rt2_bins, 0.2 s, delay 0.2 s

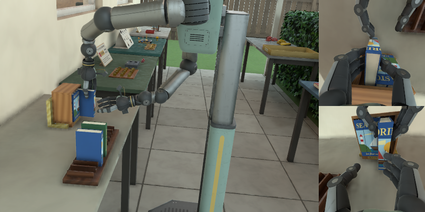R 495 -17 88, 95 20 -25, 21 -98 -1, 56, tips 0 -37 145, 23 36 147, 0 36 147, -23 36 147. L 570 -41 148, 4 -3 -100, -4 100 -3, 22, tips 0 21 144, 23 -18 147, 0 -19 147, -23 -19 146. Base. Camera 62 1460 682, 8 -93 -35, -99 -11 6

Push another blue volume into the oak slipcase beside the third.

0 131 128 128 128 128 128 142 128 128 128 128 128 128 128 128 128 128 128 128 129 129 128 128 128 128 203 128 129 128 128 127 128 128 127 128 128 127 128 128 128 128
